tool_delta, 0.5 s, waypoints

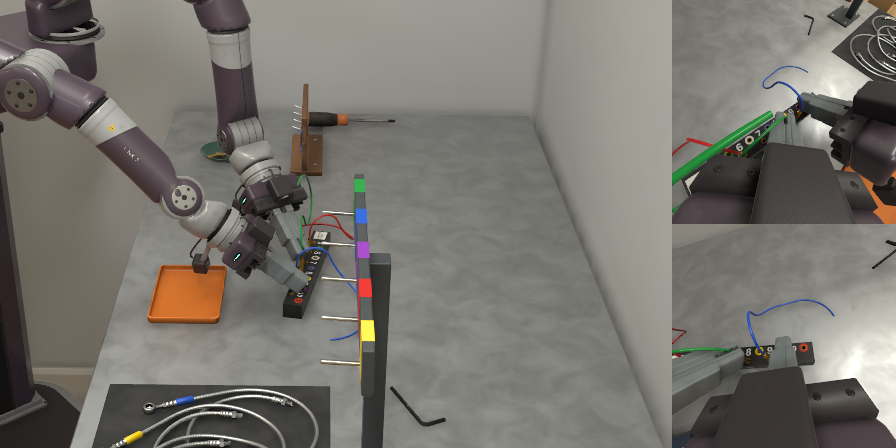R -44 909 1497, 80 60 -8, -10 0 -100, 0. L -44 889 1561, 45 61 -65, -82 0 -57, 3. Camera 952, 1 47 88, 100 -2 0

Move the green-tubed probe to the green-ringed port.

R488499502501497501500 L500500501499499500509
